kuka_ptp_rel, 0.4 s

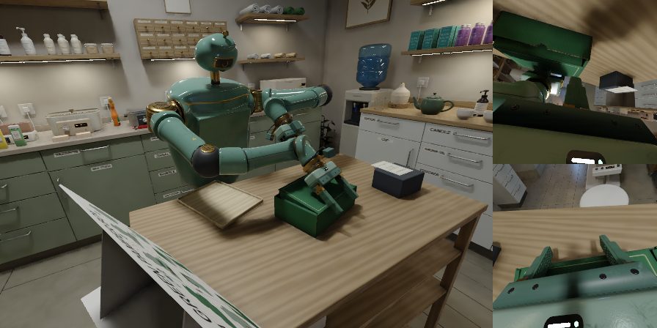R joints 88 9 -85 80 50 -89 -75, 697 -6 73, 79 -1 -62, -2 -100 -1, 90. L joints 109 31 -93 134 89 -117 139, 498 83 153, 69 -3 -72, 3 100 -1, 0. Torso joints 209. Camera 922 -598 444, -68 63 -38, 70 72 -5

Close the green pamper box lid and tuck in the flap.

R: PTP_REL {A1 -0.85, A2 0.23, A3 -1.50, A4 0.22, A5 -5.80, A6 1.98, A7 2.11}
L: PTP_REL {A1 -3.00, A2 18.99, A3 7.74, A4 0.40, A5 -5.12, A6 9.41, A7 -44.43}
